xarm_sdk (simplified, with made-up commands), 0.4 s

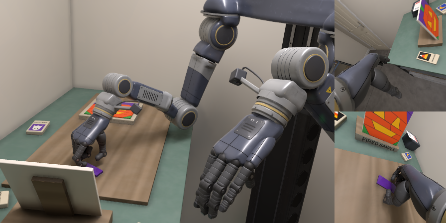R 545 -190 30, 0 0 -100, 97 26 0, 19, tips 17 23 106, 17 70 108, 7 44 74, -10 40 66, -22 39 59. L 517 278 198, 0 0 -100, -100 0 0, 96, tips 15 12 123, 21 -106 124, 4 -106 125, -13 -107 122, -28 -104 102. Base. Camera 911 596 517, -58 -73 -35, -80 60 7
right.set_servo_cartesian([545.3, -189.8, 29.8, -179.9, 0.0, 105.1])
right.set_gripper_position(167)
right.move_thumb(16.9, 23.1, 106.5)
right.move_index(16.8, 70.4, 107.7)
right.move_middle(6.6, 43.5, 73.8)
right.move_ring(-9.7, 40.4, 65.7)
right.move_little(-21.6, 39.3, 59.3)
left.set_servo_cartesian([517.0, 278.0, 198.1, 179.9, -0.1, -90.0])
left.set_gripper_position(850)
left.move_thumb(15.1, 12.0, 123.1)
left.move_index(21.1, -105.6, 124.2)
left.move_middle(4.0, -106.2, 125.3)
left.move_ring(-12.5, -106.9, 121.5)
left.move_little(-28.1, -104.4, 102.2)
base.move(0.0, 0.0, 0.0)

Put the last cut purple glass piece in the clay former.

right.set_servo_cartesian([547.2, -181.5, 13.4, -179.9, 0.1, 105.7])
right.set_gripper_position(169)
right.move_thumb(16.8, 23.1, 106.4)
right.move_index(17.1, 71.0, 107.6)
right.move_middle(6.6, 42.9, 73.3)
right.move_ring(-9.8, 40.3, 65.1)
right.move_little(-20.9, 39.0, 59.2)
left.set_servo_cartesian([516.9, 278.3, 198.1, 179.9, -0.1, -90.0])
base.move(-0.2, 0.0, 0.0)
